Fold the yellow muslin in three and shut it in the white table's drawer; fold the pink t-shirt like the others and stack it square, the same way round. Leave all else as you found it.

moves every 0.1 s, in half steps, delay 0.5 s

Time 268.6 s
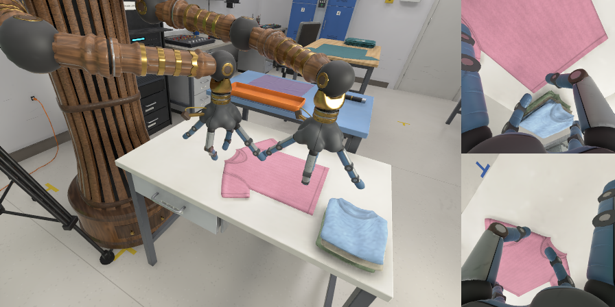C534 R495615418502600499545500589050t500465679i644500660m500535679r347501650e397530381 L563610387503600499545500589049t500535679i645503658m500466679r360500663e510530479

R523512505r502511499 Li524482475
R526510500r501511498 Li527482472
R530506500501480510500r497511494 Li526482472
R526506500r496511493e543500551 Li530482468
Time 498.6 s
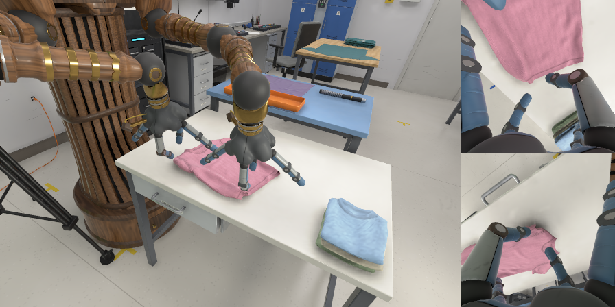C534 R456613418512597521522477595050t500465679i646500657m500535679r354500658e364524345 L519611384510598519530479593050t500535679i646500658m500465679r354500658e491536473

R495476511492500503500 L550480540489504508500
R498478512493500505500 L546482542489504508500
R498478512495500505500 L542486545493506505500
R498478512494500503500 L540488545496510503500
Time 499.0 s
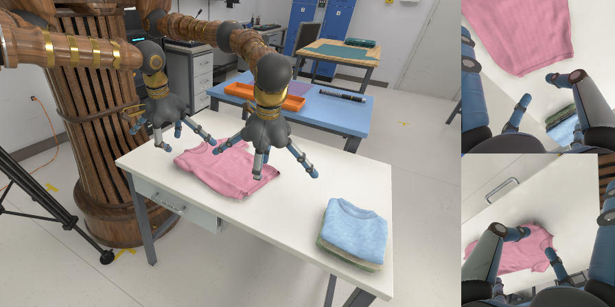C534 R454607419510598517522481596050t500465679i646500657m500535679r354500658e365519346 L528605387506599510533488594050t500535679i646500658m500465679r354500658e499533482

R497480510494500503500 L536488545498512500500e519498534
R500482512495498505500 L539490549500510500500e516496530
R500484514495500505500 L542490553500510500500e516498530
R500484514492500503500 L542492557500512500500e517498536
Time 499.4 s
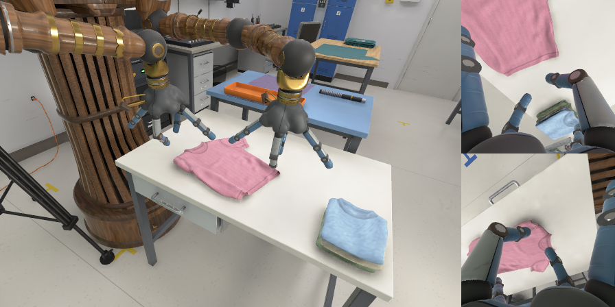C534 R453603421507599512523487596050t500465679i646500657m500535679r354500658e369513348 L539601395501600502537498593050t500535679i646500658m500465679r354500658e508532494

R500484516492500503500 L543492561500512500500e517496538
R500486516494500503500 L541492561500510500500
R502490514494500503500 L536494558500510500500
R502490512494500503500 L531496552500508500500
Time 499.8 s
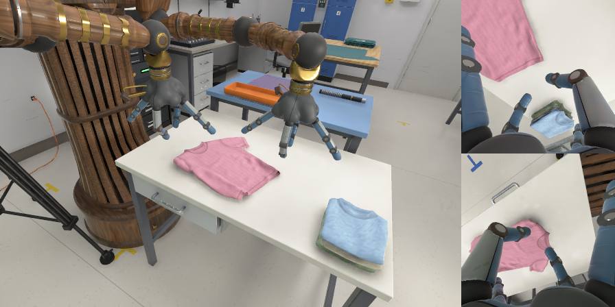C534 R453598423505600508523491597050t500465679i646500657m500535679r354500658e373508351 L548598405500600500544500590050t500535679i646500658m500465679r354500658e513531504

R501494510496500503500 L524496541502506500500
R501496508 L514498528502504500500
R499498504 L506498513
hold
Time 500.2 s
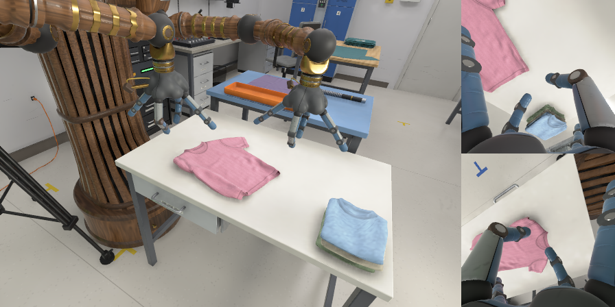C534 R453595426502600503523497597050t500465679i646500657m500535679r354500658e378504354 L558597418500600500552500585050t500535679i646500658m500465679r354500658e518530515

hold
hold
L498498502
hold
